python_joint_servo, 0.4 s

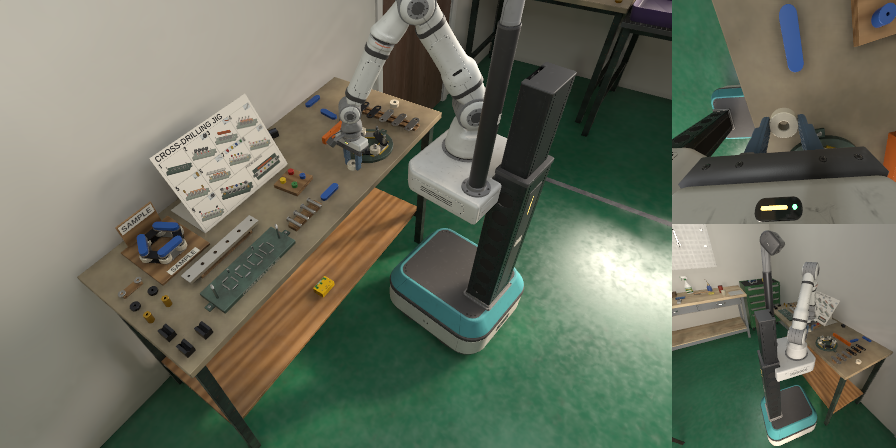R joints -46 25 130 1 25 -46, 330 286 76, 0 1 -100, 100 3 0, 38. Torso joints 540. Base. Camera -546 1135 1136, 51 -43 -75, -71 -70 -8
arm.servo_j([-0.810, 0.428, 2.274, 0.013, 0.434, -0.798])
arm.gripper.move(0.038)
torso.move(0.540)
base.move(0.000, 0.000, 0.000)

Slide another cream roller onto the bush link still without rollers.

arm.servo_j([-0.624, 0.304, 2.389, 0.013, 0.447, -0.985])
arm.gripper.move(0.030)
